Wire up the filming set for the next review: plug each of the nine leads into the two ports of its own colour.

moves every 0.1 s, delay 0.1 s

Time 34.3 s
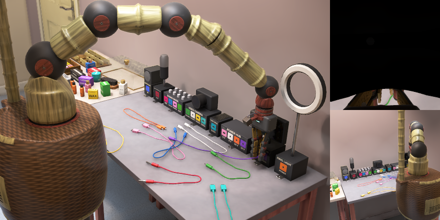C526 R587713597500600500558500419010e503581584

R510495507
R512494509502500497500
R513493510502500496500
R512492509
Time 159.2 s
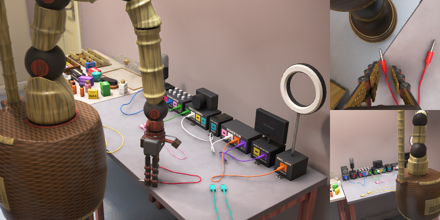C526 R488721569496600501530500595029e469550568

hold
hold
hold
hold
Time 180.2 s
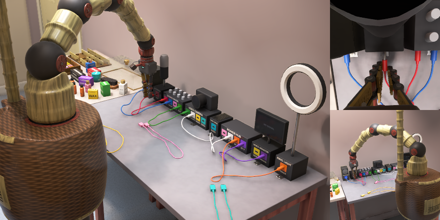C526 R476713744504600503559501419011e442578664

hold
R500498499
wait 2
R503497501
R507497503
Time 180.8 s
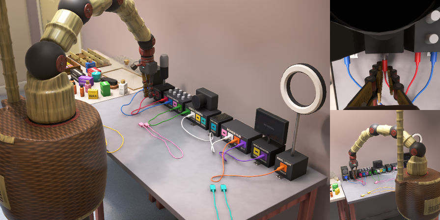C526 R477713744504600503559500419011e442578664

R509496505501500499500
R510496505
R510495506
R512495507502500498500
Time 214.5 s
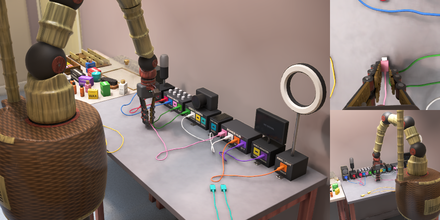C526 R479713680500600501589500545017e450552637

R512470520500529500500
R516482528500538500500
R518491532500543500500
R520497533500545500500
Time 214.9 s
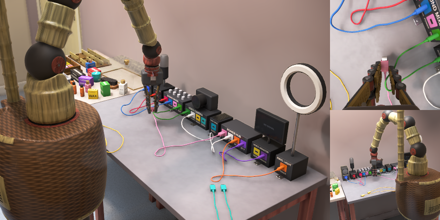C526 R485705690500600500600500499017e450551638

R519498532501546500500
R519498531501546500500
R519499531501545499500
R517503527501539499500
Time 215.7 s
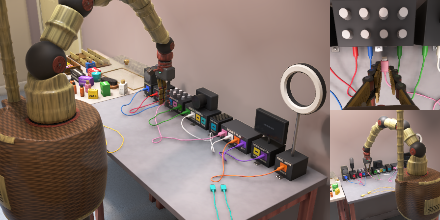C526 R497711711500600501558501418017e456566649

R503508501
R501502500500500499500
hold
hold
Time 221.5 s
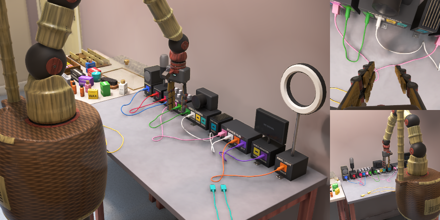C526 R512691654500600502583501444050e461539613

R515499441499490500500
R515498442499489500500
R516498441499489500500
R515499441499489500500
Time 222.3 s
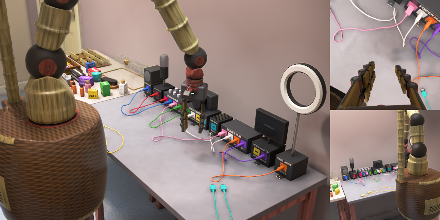C526 R526691607500600501596501470050e468536589

R515499442499489500500
R516499442499490500500
R515499442499490499500
R515499442499490499500
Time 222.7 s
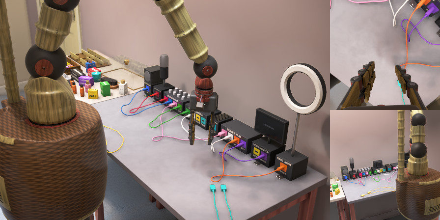C526 R533692584499600501599501485050e472537577

R515502442499489499500
R514508444499490500500
R512520453499491500500
R510529464499493500500
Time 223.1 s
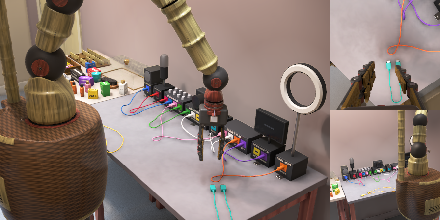C526 R539695562499600501600501499050e477542565

R506529479
R503521490499498499500
R500509498
R498502500
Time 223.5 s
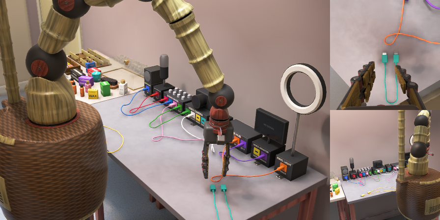C526 R541705556499600501600501503050e482549561

hold
hold
hold
hold
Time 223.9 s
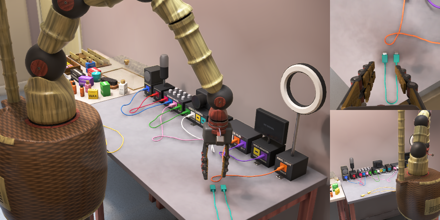C526 R541705556500600500600500503050e482549561

hold
R499498502
hold
hold
hold
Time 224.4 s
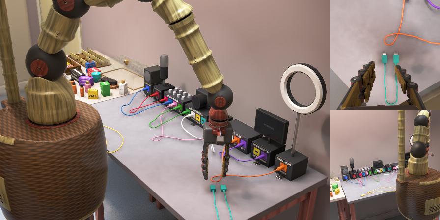C526 R541705557500600500600500503050e482549562

R497498500500502500479
R496499500500503500500
R496505500500503499500
R497514499500503499500
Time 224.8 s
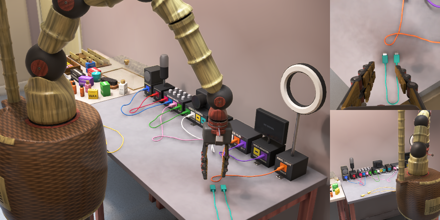C526 R541706557500600500600500500050e482549562

R497526499
R498534500
R498532501
R499522501
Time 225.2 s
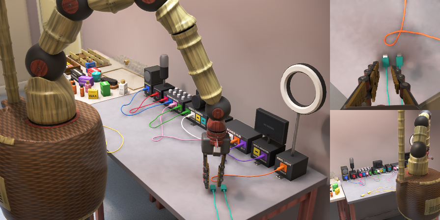C526 R540718557500600500600500498029e488558561

R499511500
R499505500
R500501500
hold
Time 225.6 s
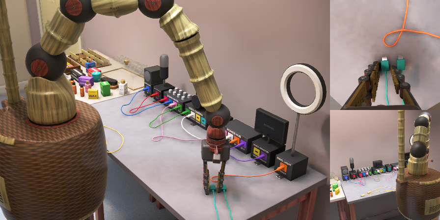C526 R540721557500600500600500498029e489560561

hold
R499501500500500500490
R499501500500500500490
R499501500500500500490
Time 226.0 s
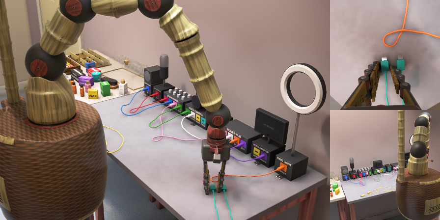C526 R541721557500600500600500498029e489561561

hold
hold
R498501500500500500490
R496501500500500500479
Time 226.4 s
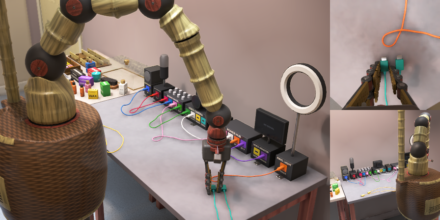C526 R541722557501600500600499498020e489561561

hold
hold
hold
hold
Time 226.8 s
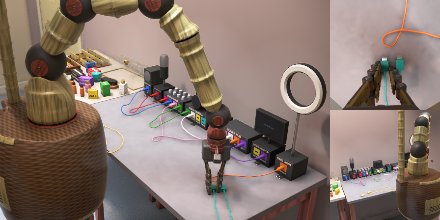C526 R541722557501600500600499498018e489561561

hold
hold
hold
R497494500
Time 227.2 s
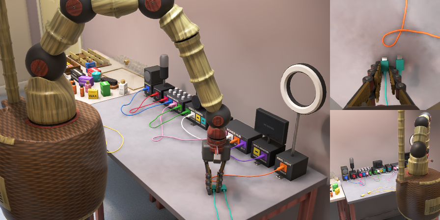C526 R541722557501600500600499498017e489561561

R496486500
R495471503500501500500
R491461506500503500500
R485456512500505500500
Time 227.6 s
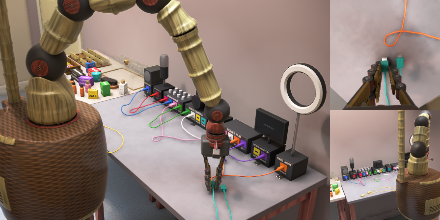C526 R539713558501600500600499496017e484553562

R478460518500508501500
R473472522500510501500
R470486524500511501500
R468496525500511501500
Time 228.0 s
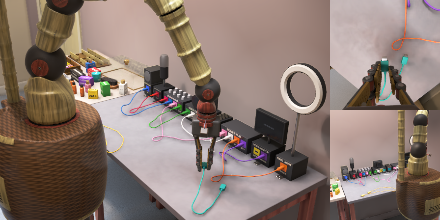C526 R530701565501600500599499484017e475542567

R469500525501511501500
R469500525501511500500
R469499525501511500500
R468499526500511500500
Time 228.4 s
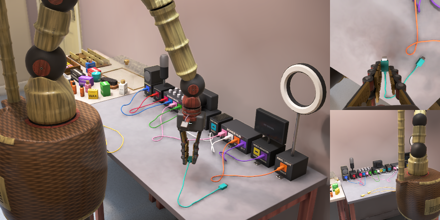C526 R517702575501600500595499469017e470538573

R470498526500511500500
R475499529500511500500
R481498533501511501500
R489498538501511501500
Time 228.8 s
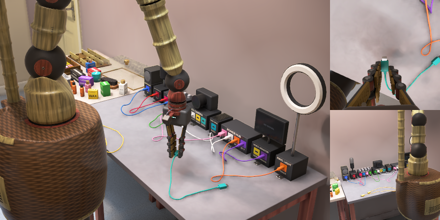C526 R507702587501600500589499454017e465536580

R495496542501511500500
R502495548500511500500
R509494552501511500500
R516494557501511500500
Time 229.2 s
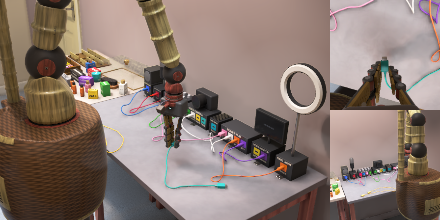C526 R507700605501600499581499441017e464537591

R519494559501512500500
R521493560501512500500
R521493560501511500500
R522493560501511500500
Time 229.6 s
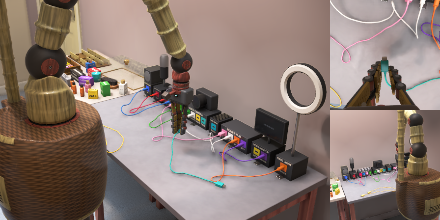C526 R515699629500600499570500429017e466540603

R522494560501511500500
R522495560501510499500
R521497559501509499500
R519505552501506499500
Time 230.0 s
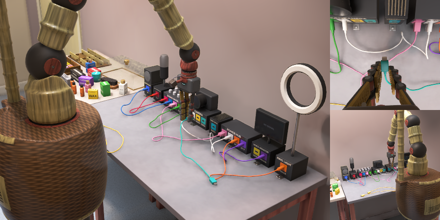C526 R523697654500600499560499420017e468546616

R517515543502504500500
R514528528
R511534515
R507531505
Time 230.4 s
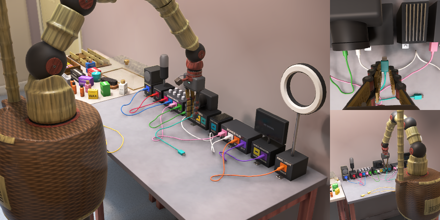C526 R529707668499600500557500418017e474559624

R504520501
R501508499
hold
hold
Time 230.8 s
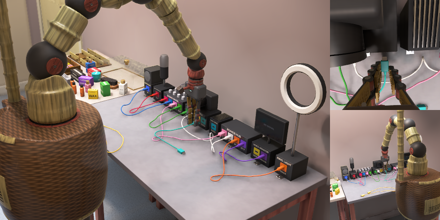C526 R530713669500600501557501418017e475563626

hold
hold
R500499499
hold
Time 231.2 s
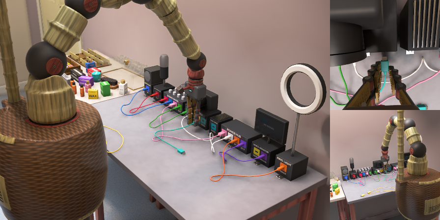C526 R530713668500600501557501418017e475563626

R500499498
R500499497
hold
hold
R500498499
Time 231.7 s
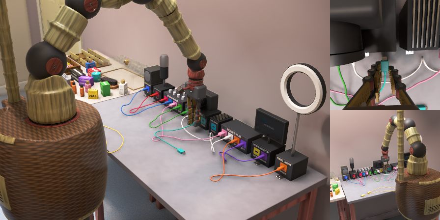C526 R530713668500600501557501418017e476563625

hold
R501498500
R504497502
R507497503500499499500
R508497504
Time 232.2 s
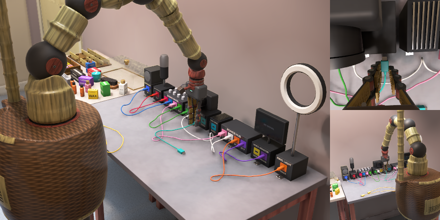C526 R531713669500600501557500418017e476564626

R506499503
R505498503
R505498502
R505497503
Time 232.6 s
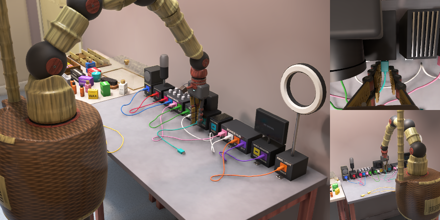C526 R534713671500600500557500418017e477565627

R506496503501500499500
R507496505501500498500
R510495506502500497500
R511495507
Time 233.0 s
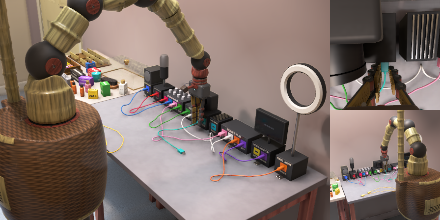C526 R534713671500600500557500418017e477566627

R513494508
R514493509502500497500
R513493509503500496500
R513493509
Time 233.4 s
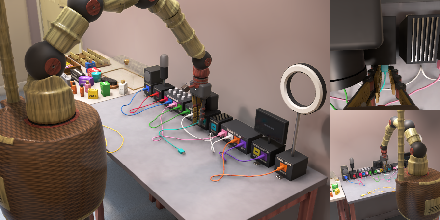C526 R535713672500600499558500418017e478568628

R512493508503501496500
R508495505502501497500
R504496502502500498500
R500497499502500498500
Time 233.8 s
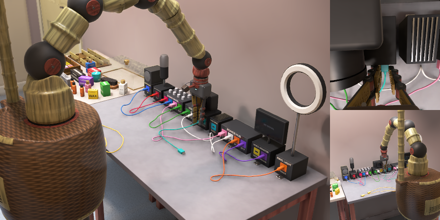C526 R535713672500600499558500418017e478568628

R498498498501500499500
hold
hold
R499498499500501500510
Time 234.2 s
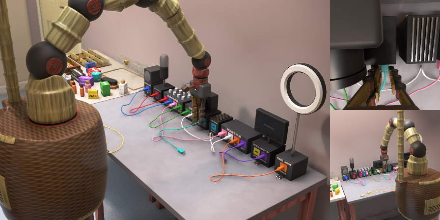C526 R535713671500600500558500418017e478566627

R499498499500501500508
hold
hold
hold
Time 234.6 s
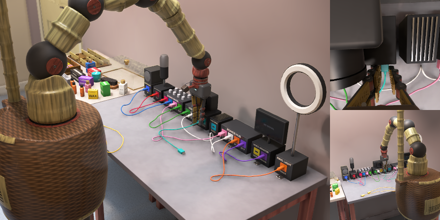C526 R535713671500600500557500418024e477566627

R500498499
hold
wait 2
R497492497
R494485495
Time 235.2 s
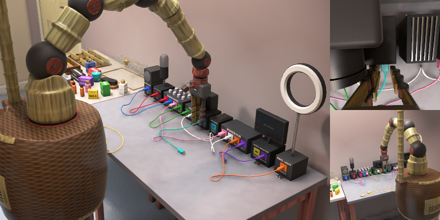C526 R535713671500600500557500418025e477566627

R489474491
R485468487500502500525
R484470482500509500500
R484478476500518500500
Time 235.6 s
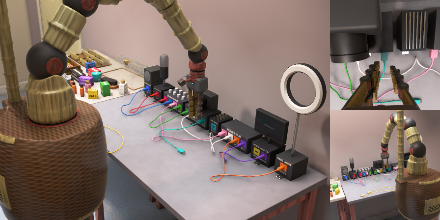C526 R530703668501600500555500417025e473558624

R485489469500530501500
R485495463500538501500
R484500458500544501500
R483499457500546500500
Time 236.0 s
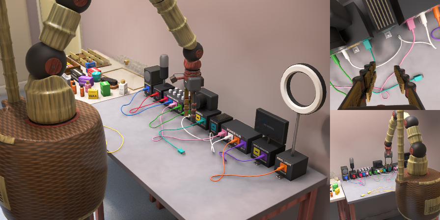C526 R524699653500600501508501400050e469548615

R483498457499547500500
R483498457499546500500
R483499458500545500500
R484499460500543500500
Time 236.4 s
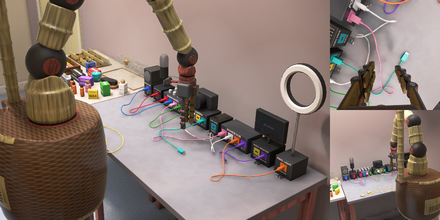C526 R518699636501600501446501416050e467542606

R487502467499536501500
R490505475499528501500
R493508485499516501500
R496506493500508500500
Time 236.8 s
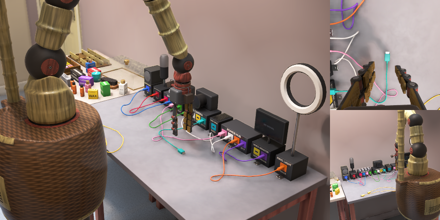C526 R514702625500600500417500444050e467541601

R499502498
hold
hold
R499499500
hold
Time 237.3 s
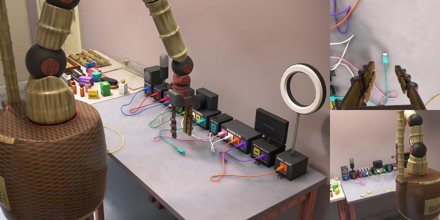C526 R514703625500600500416500446050e467542601

hold
hold
R499498500
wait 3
R498507500500501500482
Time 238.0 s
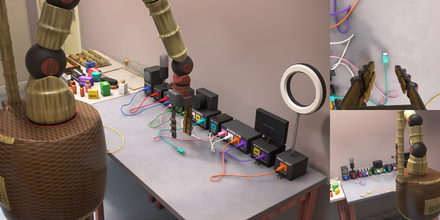C526 R514703625500600500416500446050e467542602

R497517500500502500500
R496532500499502500500
R497539500500502499500
R497537500
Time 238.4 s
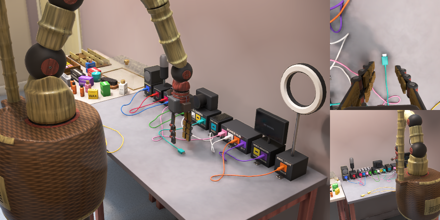C526 R513714625500600499415499448046e472550605

R499525500
R500513499
R498506498
R499501499
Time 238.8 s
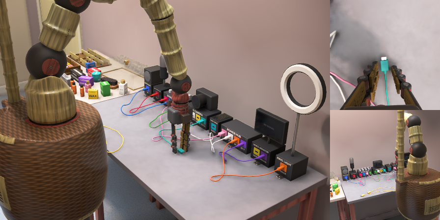C526 R513721626501600500414501448032e475555606

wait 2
R499501499500500500490
R499501499500500500490
R499501499499500500490
hold
